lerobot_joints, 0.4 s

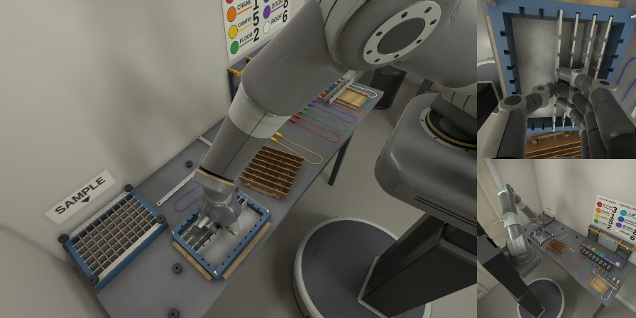R joints -62 54 -20 107 29 24 15, 450 357 850, 10 -1 -99, 99 -6 10, 0, tips 0 -11 175, 30 10 178, 0 10 177, -30 10 178. Torso joints 884. Base. Camera 165 565 1556, 43 -47 -77, -79 -61 -7
{"j1.pos": -61.7, "j2.pos": 54.4, "j3.pos": -20.4, "j4.pos": 106.5, "j5.pos": 28.6, "j6.pos": 24.1, "j7.pos": 14.7, "grip.pos": 0, "thumb_x.pos": 0.0, "thumb_y.pos": -11.5, "thumb_z.pos": 175.2, "index_x.pos": 30.3, "index_y.pos": 9.8, "index_z.pos": 177.6, "middle_x.pos": 0.0, "middle_y.pos": 9.9, "middle_z.pos": 177.4, "ring_x.pos": -30.3, "ring_y.pos": 9.6, "ring_z.pos": 177.9, "t1.pos": 883.7, "forward.pos": 0.0, "left.pos": 0.0, "turn_left.pos": 0.0}

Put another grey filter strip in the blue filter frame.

{"j1.pos": -61.2, "j2.pos": 55.1, "j3.pos": -19.8, "j4.pos": 106.3, "j5.pos": 29.0, "j6.pos": 23.4, "j7.pos": 14.7, "grip.pos": 0, "thumb_x.pos": 0.0, "thumb_y.pos": -1.5, "thumb_z.pos": 171.2, "index_x.pos": 30.3, "index_y.pos": 4.6, "index_z.pos": 175.5, "middle_x.pos": 0.0, "middle_y.pos": 5.7, "middle_z.pos": 176.3, "ring_x.pos": -30.3, "ring_y.pos": 4.3, "ring_z.pos": 175.8, "t1.pos": 883.7, "forward.pos": 0.0, "left.pos": 0.0, "turn_left.pos": 0.0}
